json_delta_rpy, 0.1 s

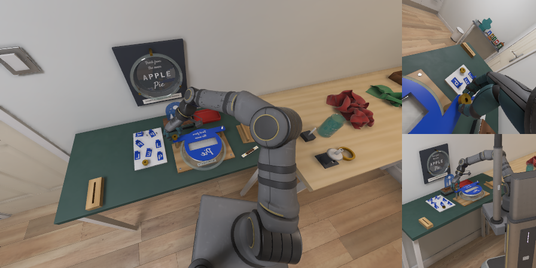R 390 340 903, 0 0 -100, -45 89 0, 20, tips 11 22 104, 19 53 105, 5 55 105. Base. Camera 13 169 1459, 59 8 -80, 13 -99 0

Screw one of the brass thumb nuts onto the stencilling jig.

{"arm": {"position": {"x": 0.4, "y": 0.5, "z": 0.2}, "rotation": {"roll": 0.0, "pitch": 0.0, "yaw": -8.8}, "grip": 0.07}}
